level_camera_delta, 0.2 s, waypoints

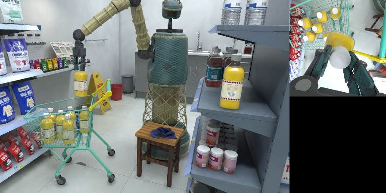R -474 255 1506, -2 99 -10, 97 0 -26, 40. Base. Camera 1195, 1 29 96, 100 -2 0

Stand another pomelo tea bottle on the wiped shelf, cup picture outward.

R538469471492489502490 B500500500
